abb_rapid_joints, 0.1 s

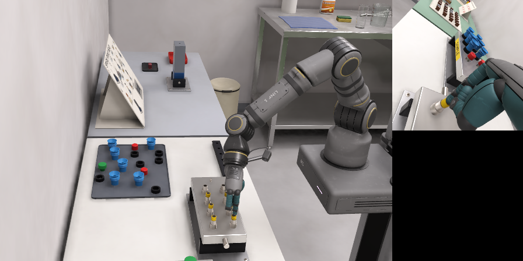R joints -42 33 -27 103 -97 -47 74, 472 271 120, -1 16 -99, 38 91 15, 0, tips 18 37 68, 15 39 104, 6 37 63. Torso joints 547. Base. Camera 720 1181 812, -14 -88 -45, -99 12 5
MoveAbsJ [-42.3,32.9,-27.2,103.4,-97.3,-47.2,74.4], vmax, fine, tool0;
g_MoveTo 0.0;
Set_thumb [17.6,36.7,67.9];
Set_index [14.7,38.8,104.1];
Set_middle [5.5,36.5,62.8];
Set_torso [547.0];
Set_base [0.0,0.0,0.0];

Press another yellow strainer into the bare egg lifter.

MoveAbsJ [-41.7,34.2,-26.5,103.8,-95.6,-46.8,72.2], vmax, fine, tool0;
Set_thumb [18.1,37.1,67.9];
Set_index [14.2,40.3,105.0];
Set_middle [5.5,36.5,62.7];
Set_base [0.0,0.2,0.0];
